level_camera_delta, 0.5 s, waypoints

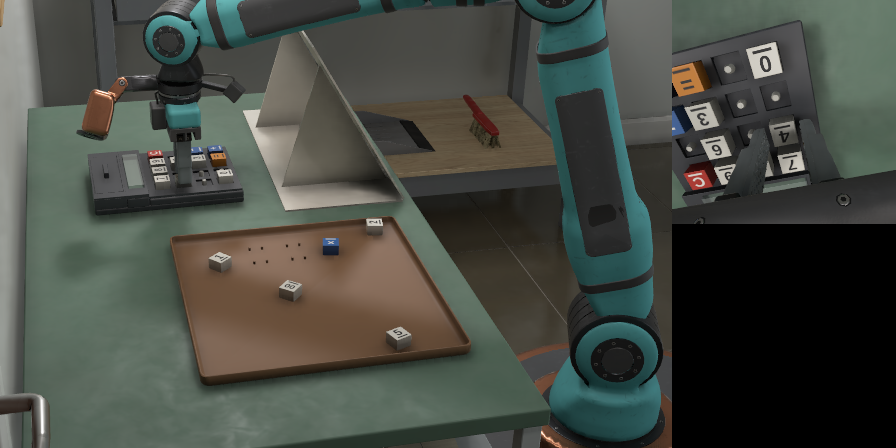R -224 741 1589, 0 100 0, 25 0 -97, 31. Base. Camera 791, 1 46 89, 100 -2 0

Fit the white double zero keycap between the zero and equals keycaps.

R502481495500501500500 B500500500
